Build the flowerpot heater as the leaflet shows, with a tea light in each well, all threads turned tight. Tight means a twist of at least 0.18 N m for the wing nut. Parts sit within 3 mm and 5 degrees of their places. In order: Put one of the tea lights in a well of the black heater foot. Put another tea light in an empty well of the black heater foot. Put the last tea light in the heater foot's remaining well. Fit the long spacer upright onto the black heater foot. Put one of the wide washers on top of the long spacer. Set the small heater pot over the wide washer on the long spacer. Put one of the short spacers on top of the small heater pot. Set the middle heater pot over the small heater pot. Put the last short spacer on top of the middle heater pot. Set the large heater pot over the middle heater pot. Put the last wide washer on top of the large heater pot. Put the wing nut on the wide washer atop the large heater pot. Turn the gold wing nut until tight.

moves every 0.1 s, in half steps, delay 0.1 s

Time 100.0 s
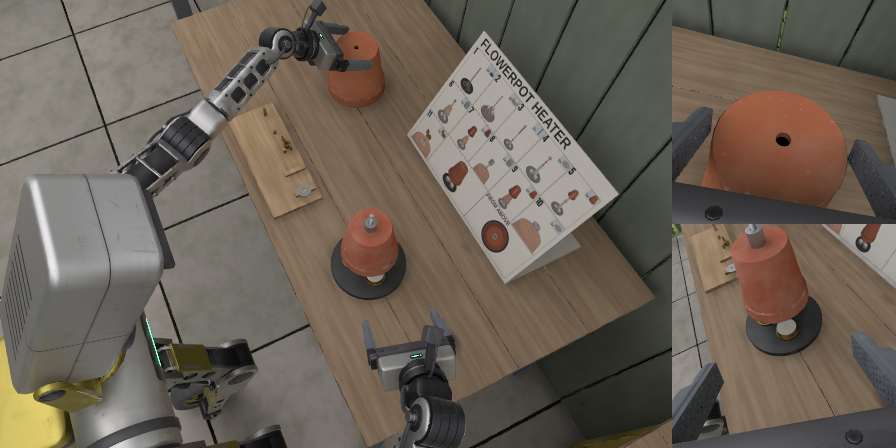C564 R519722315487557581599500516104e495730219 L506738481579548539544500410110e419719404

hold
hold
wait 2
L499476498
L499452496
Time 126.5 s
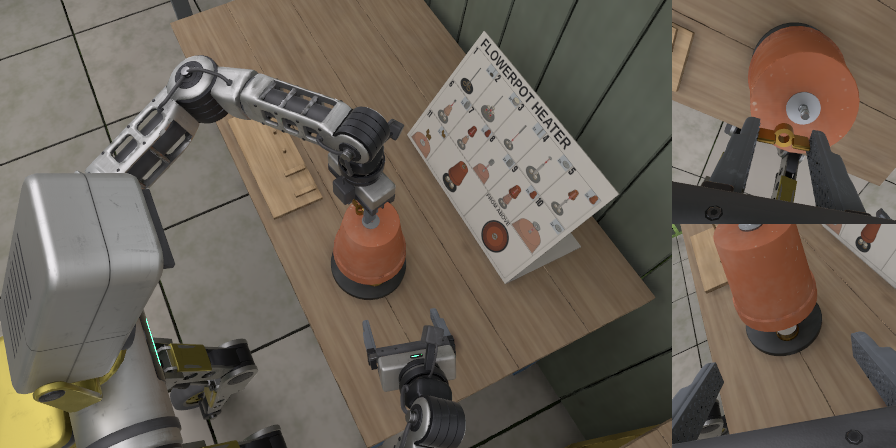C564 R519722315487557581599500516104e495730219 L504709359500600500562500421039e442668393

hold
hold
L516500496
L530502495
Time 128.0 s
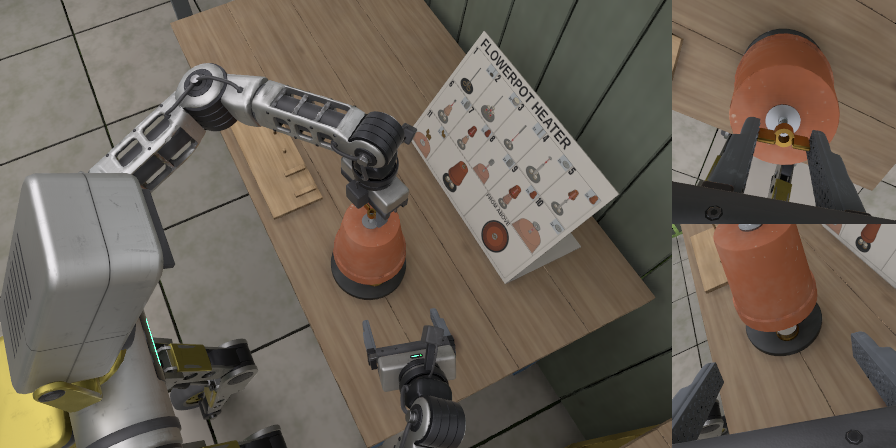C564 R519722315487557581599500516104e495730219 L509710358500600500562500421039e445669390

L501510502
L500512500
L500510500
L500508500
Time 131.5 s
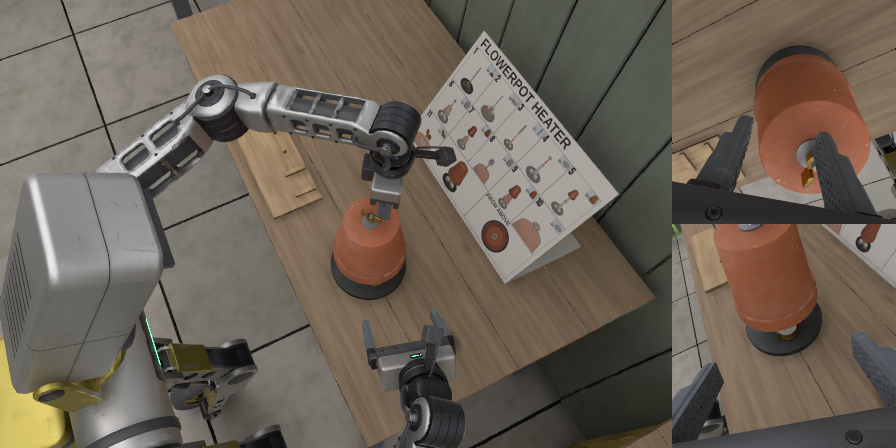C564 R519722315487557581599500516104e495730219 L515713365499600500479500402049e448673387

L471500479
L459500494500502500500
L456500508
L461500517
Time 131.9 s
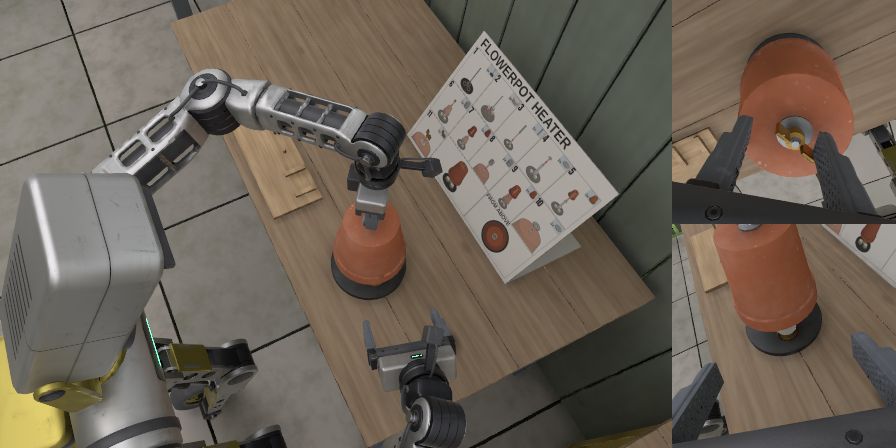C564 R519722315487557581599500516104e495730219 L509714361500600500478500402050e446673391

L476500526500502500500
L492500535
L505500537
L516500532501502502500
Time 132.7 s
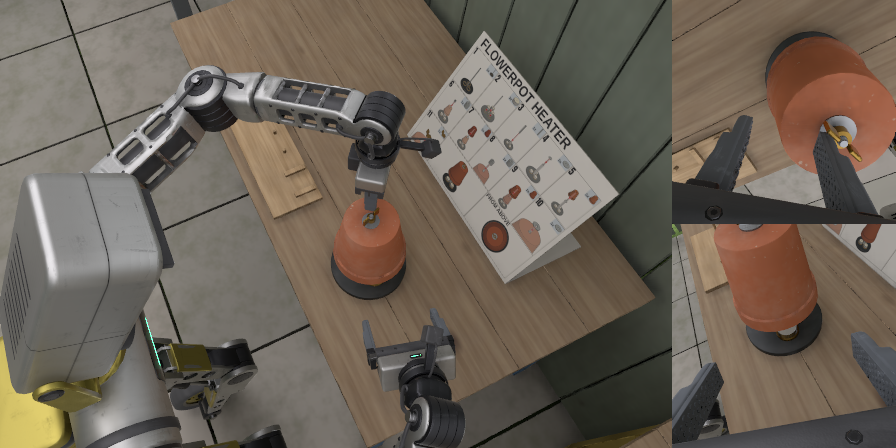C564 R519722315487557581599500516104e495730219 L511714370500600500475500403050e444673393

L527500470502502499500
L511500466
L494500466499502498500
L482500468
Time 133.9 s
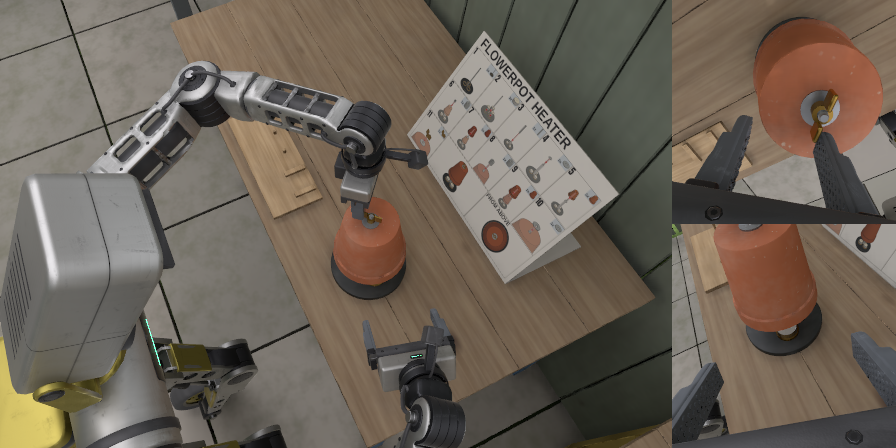C564 R519722315487557581599500516104e495730219 L505714367500600500472500404051e441674396

L532502518
L541502502500502500500
L543500488
L540500481
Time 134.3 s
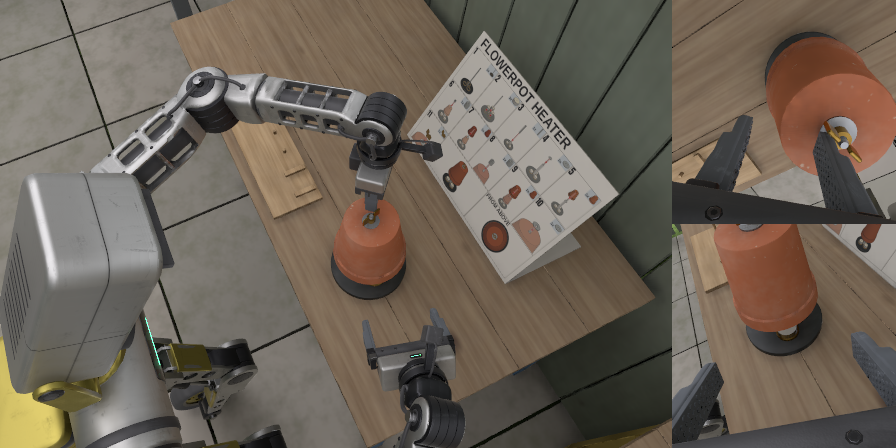C564 R519722315487557581599500516104e495730219 L512714370499600500470500405050e444674393

L525500471501502497500
L508500465
L494500466500502500500
L482500468
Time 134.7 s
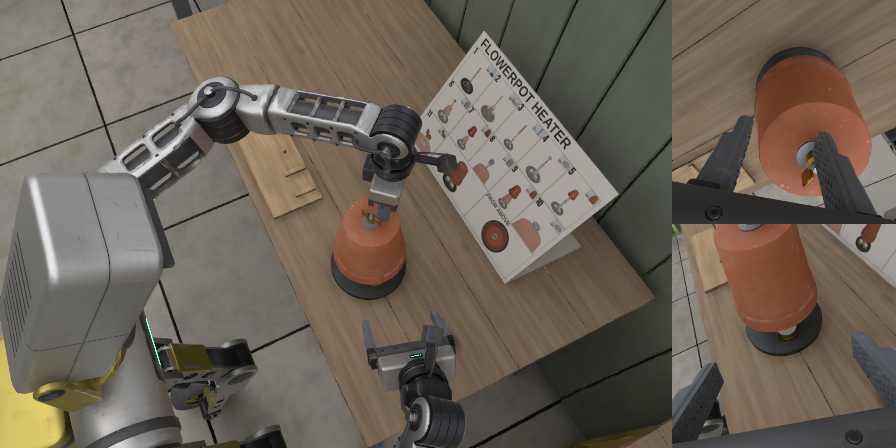C564 R519722315487557581599500516104e495730219 L516714364500600500469500405049e449673387

L468500482500502500500
L459500498e470496533
L457500512
L463500520498502501500
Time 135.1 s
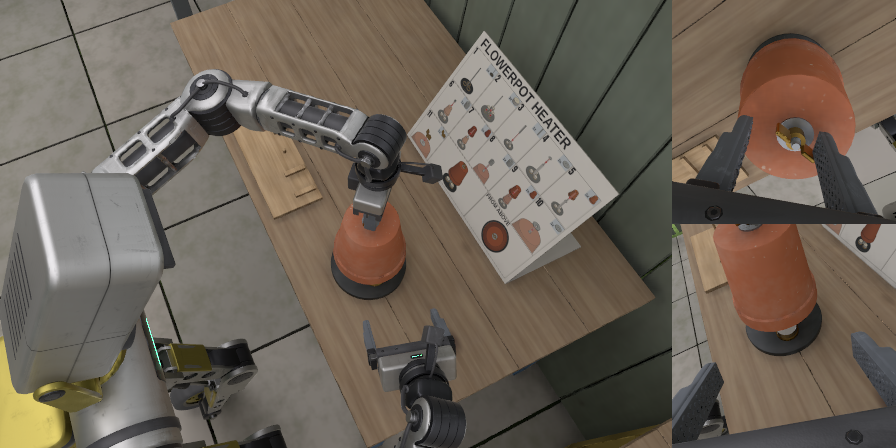C564 R519722315486557581599500516104e495730219 L509714361501600500468501405050e446673391

L479500529
L494500534501502502500
L509500535
L520500531500502500500
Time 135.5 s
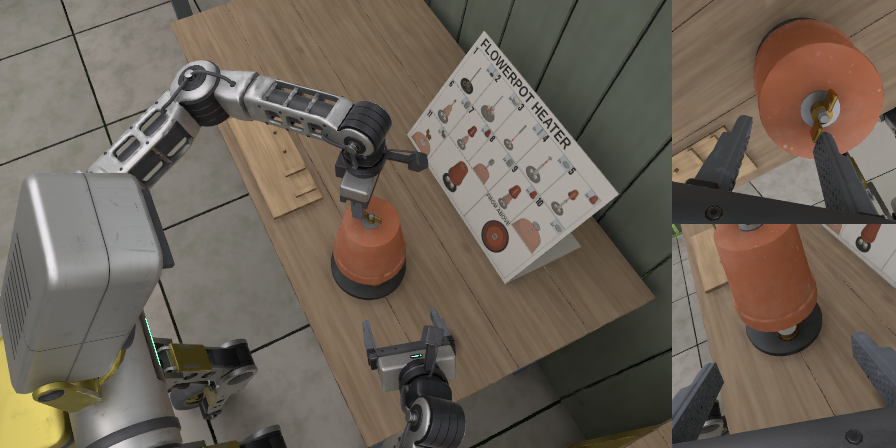C564 R519722315487557581599500516104e495730219 L506714367500600500467500406051e441673396

L533502515
L540502500
L542502486502502499500
L539500479502502499500
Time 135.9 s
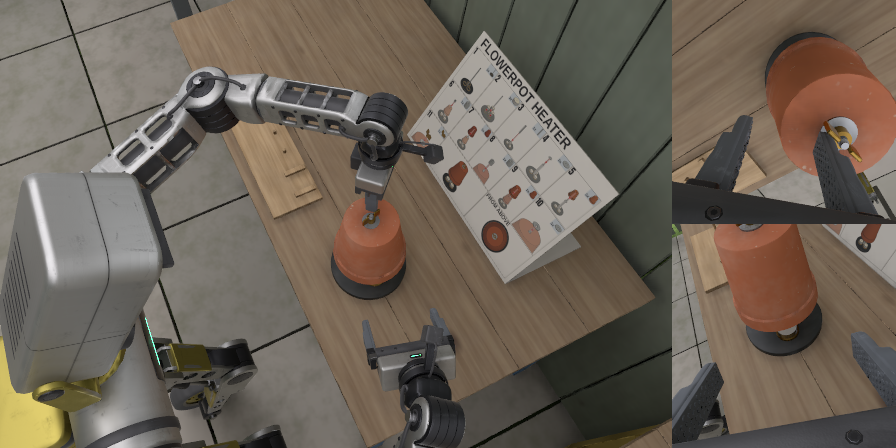C564 R519722315487557581599500516104e495730219 L513714370500600500466500406050e444673392

L525500469500502500500
L506500466
L489500466
L480500469499502498500
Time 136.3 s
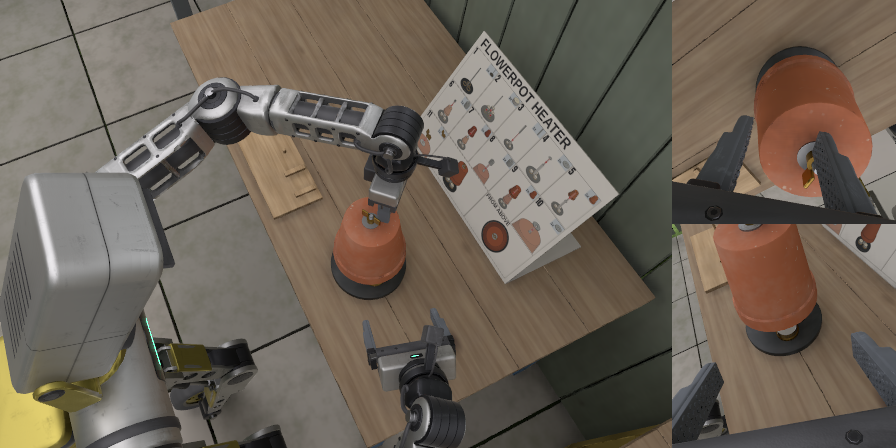C564 R519722315487557581599500516104e495730219 L516714364500600500464500407049e449673386

L468500484
L463500499500502500500
L474500504
hold
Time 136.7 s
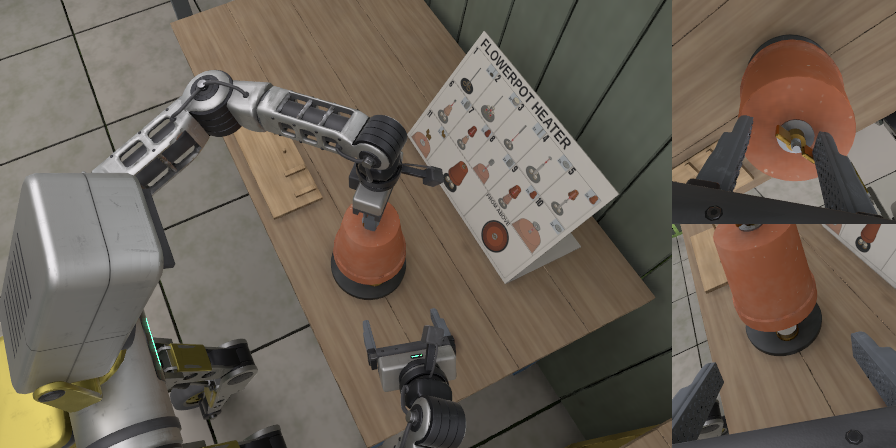C564 R519722315487557581599500516104e495730219 L510714361501600500463501407050e446673390

hold
L500500500
L499500498500500500472
L496500491
L494500483500506500500
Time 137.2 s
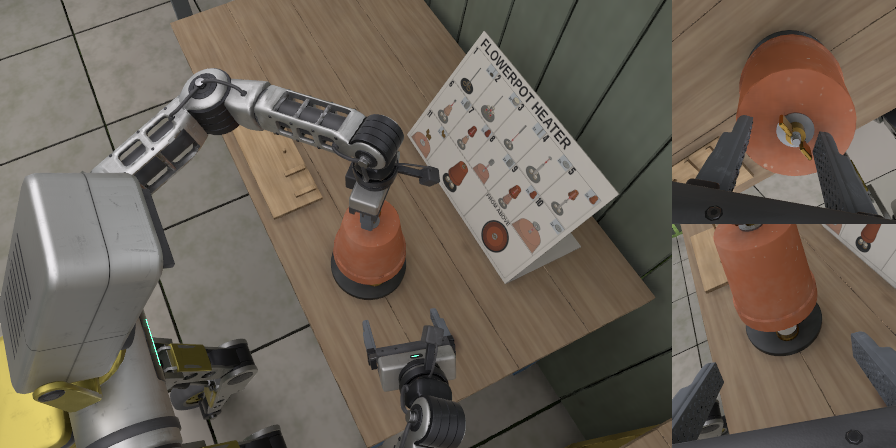C564 R519722315487557581599500516104e495730219 L509714361500600500463500407046e445673391

L496500489500536500500
L499500496500570500500
L500500500500584500500
L500500500501586502500
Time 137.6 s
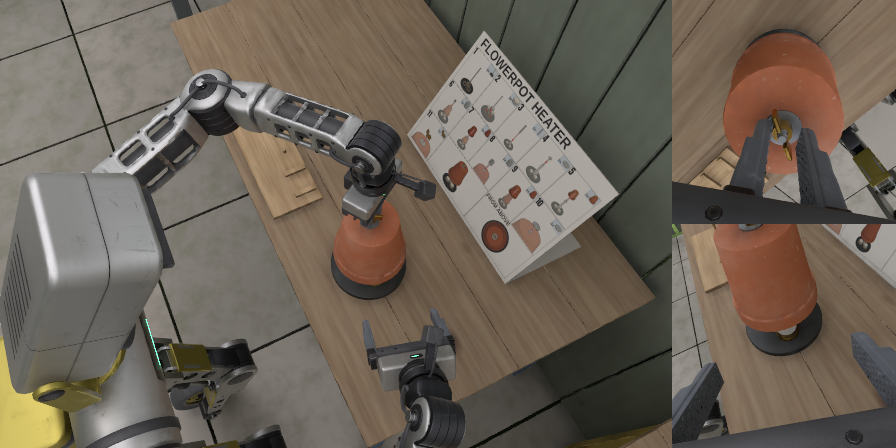C564 R519722315487557581599500516104e495730219 L508714358501600500439501421022e445674391

L501500497501588502500
L501500497500586500500
L499500498499570498500
L499500498498554501500
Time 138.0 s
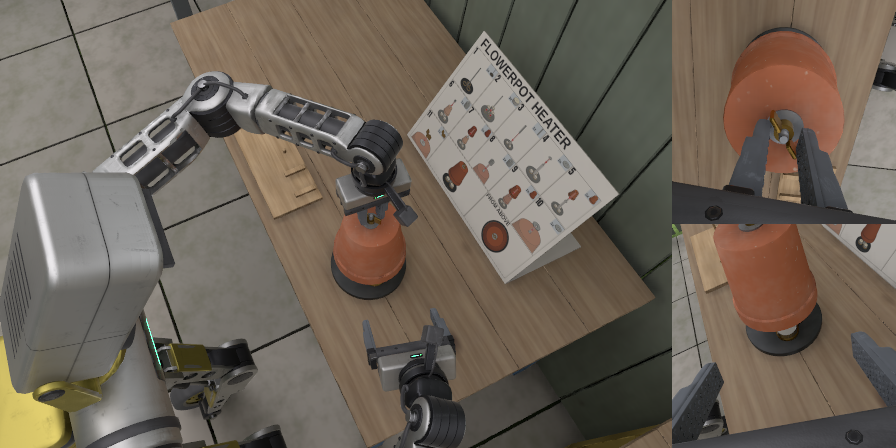C564 R519722315487557581599500516104e495730219 L509714359500600501403500474023e446675391

L499500498498548501500
L499500498500548500500
L499500498500548500500
L499500498500548500500
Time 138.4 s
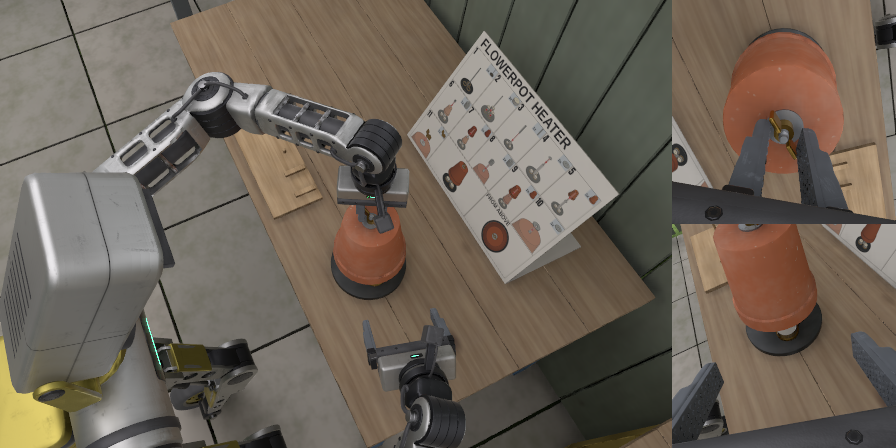C564 R519722315487557581599500516104e495730219 L509714359500600500401500513023e446675391

L499500498500548500500
L499500498500544500500
L499500498500528500500
hold
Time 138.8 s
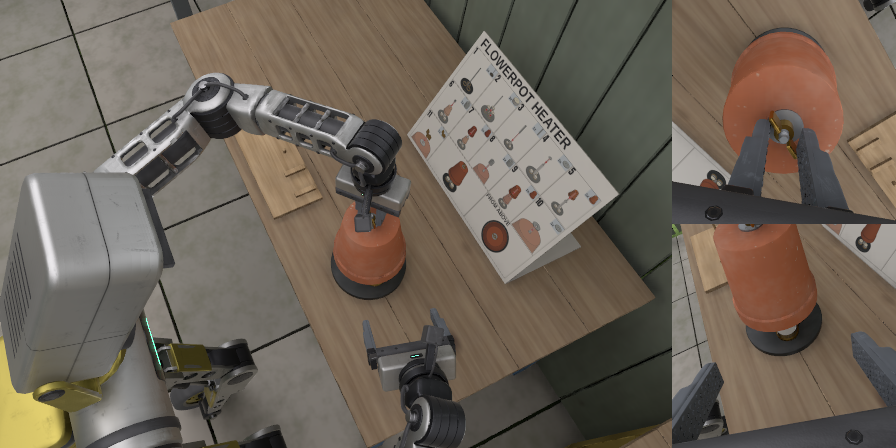C564 R519722315487557581599500516104e495730219 L509714359500600500411500546023e446676391

hold
L499500498500520500500
L499500498500540500500
L499500498500546500500
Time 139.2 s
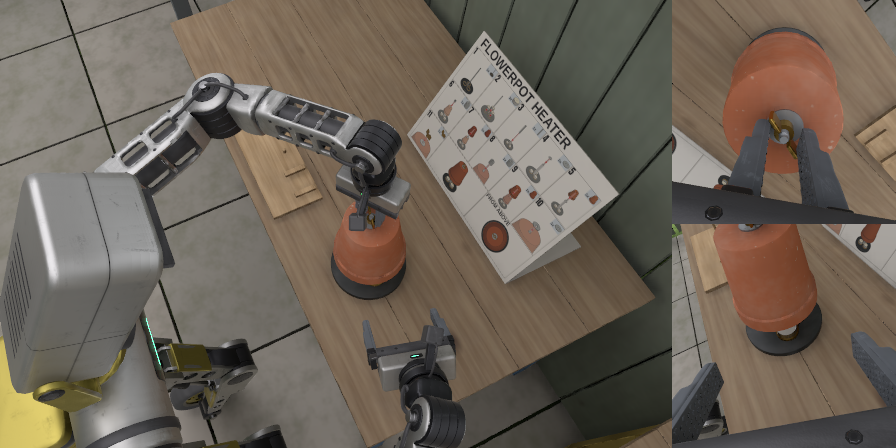C564 R519722315487557581599500516104e495730219 L509714359501600500416500555024e446676391

L499500498501544502500
L499500498499528503500
L499500498498512501500
hold
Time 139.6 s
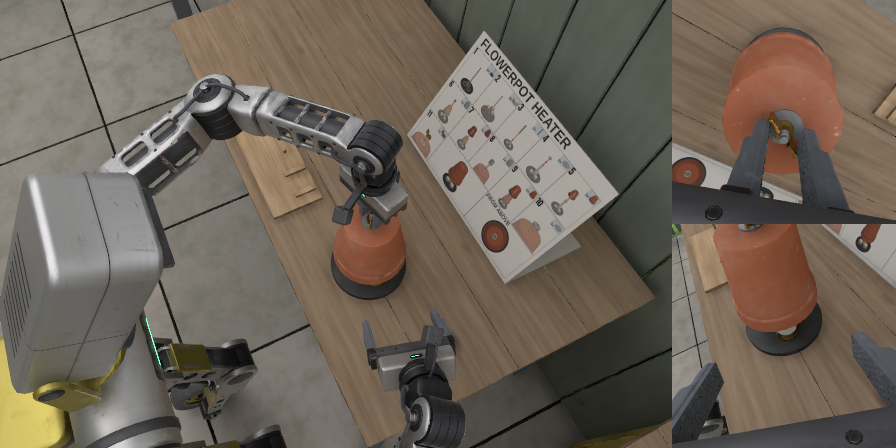C564 R519722315487557581599500516104e495730219 L509714359500600500435500576024e446676391

hold
L499500498500500500516
hold
hold
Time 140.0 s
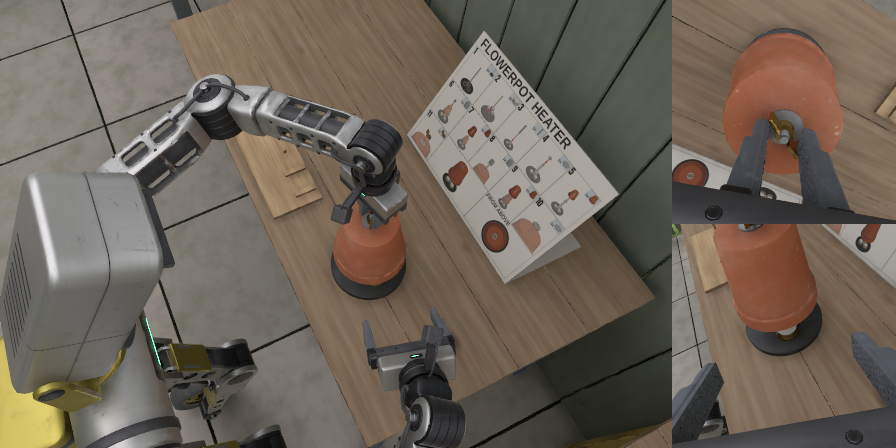C564 R519722315487557581599500516104e495730219 L509714358500600500436500577026e446676391

hold
L501496502500500500515
L498476501e497476497
L493454498500498500505e490456497
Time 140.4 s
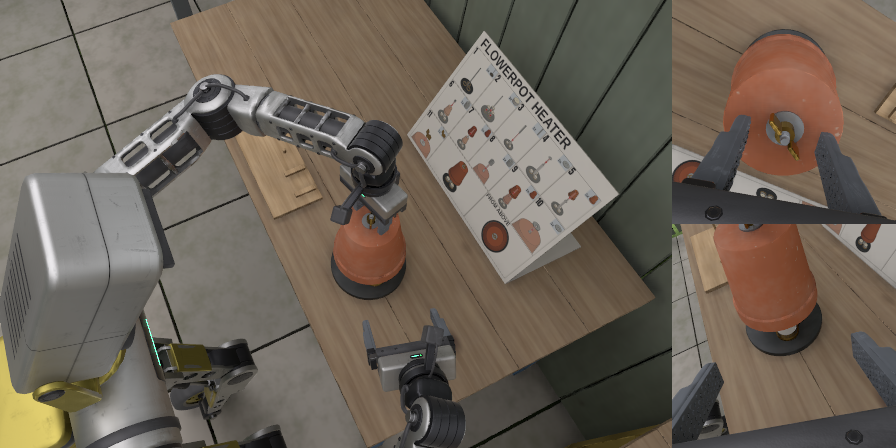C564 R519722315487557581599500516104e495730219 L508714358500600500436500577055e446676391

L471452496500488500500e478452508
L444460493500476500500e460456524
L424472490500468500500e451468534
L414480487500464500500
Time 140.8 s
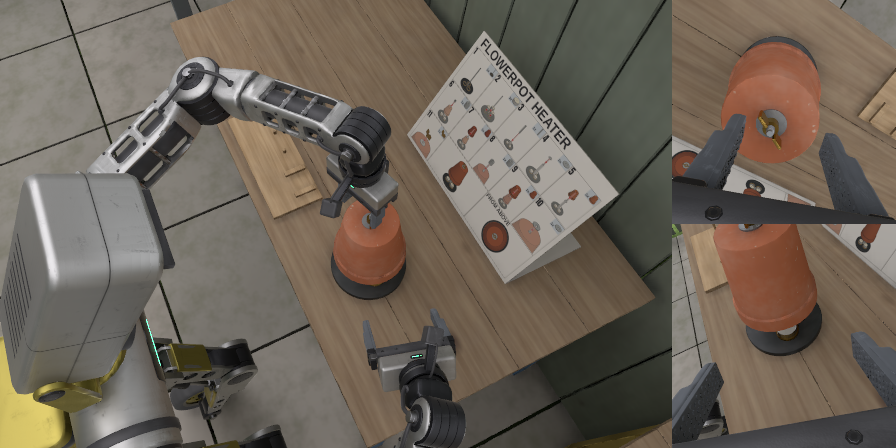C564 R519722315486557581599500517104e495730219 L502705357500600500429500571060e441666393

L414482487498464501500
L420484487498466501500
L441488490501474502500
L464492494501484502500
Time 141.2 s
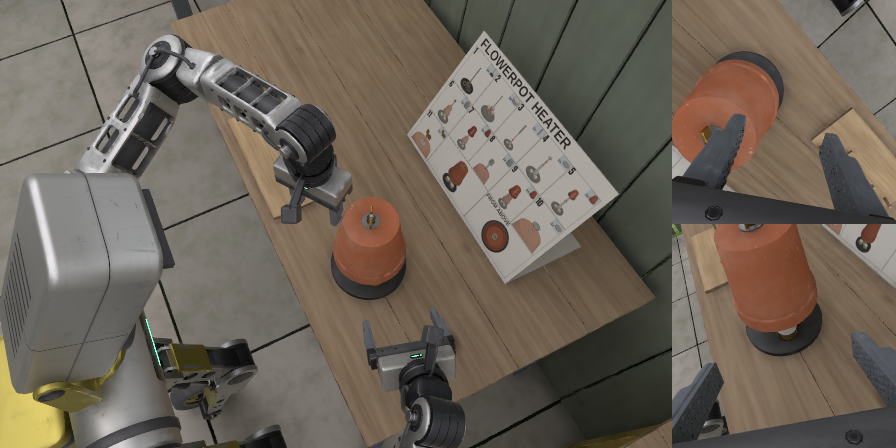C564 R519722315486557581599500517104e495730219 L484701355501600500413501549060e430663401

L484496497
L496498500500498500500
L500500500
hold
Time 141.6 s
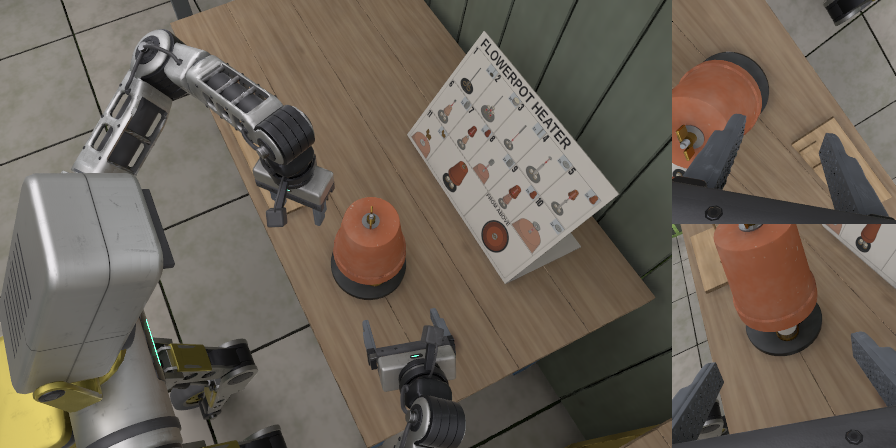C564 R519722315486557581599500516104e495730219 L479700354500600500410500543060e428662402

hold
hold
hold
hold
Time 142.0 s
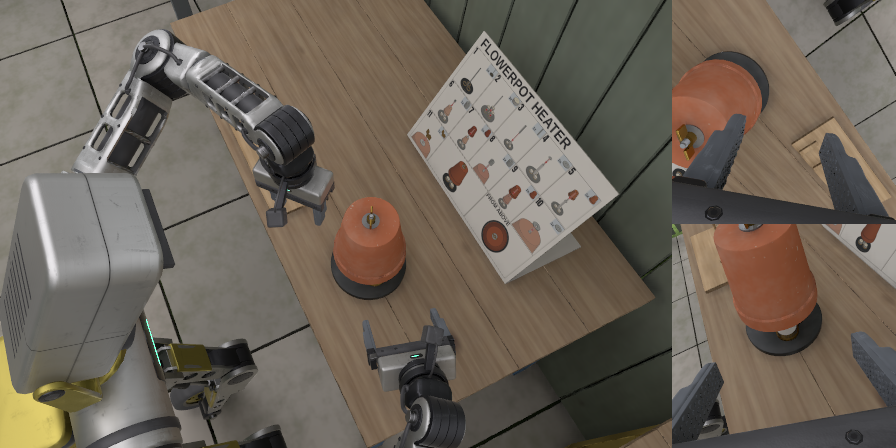C564 R519722315487557581599500516104e495730219 L479700354500600500410500543060e428662402

hold
hold
hold
hold
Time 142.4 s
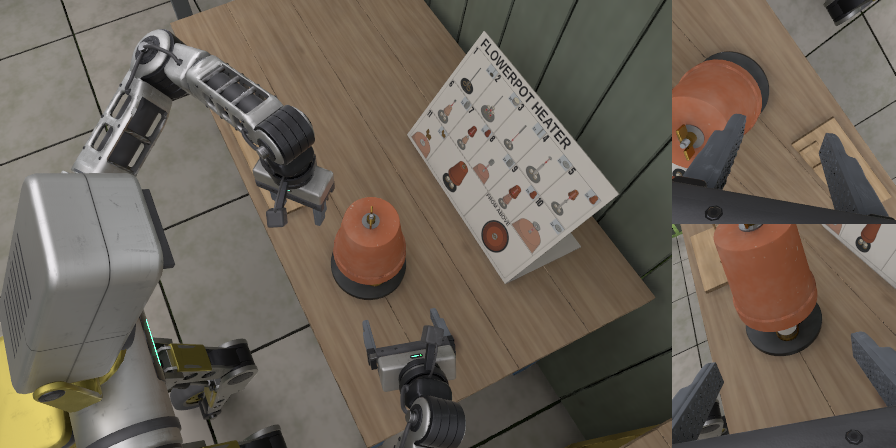C564 R519722315487557581599500516104e495730219 L479700354500600500410500543060e428662402

done
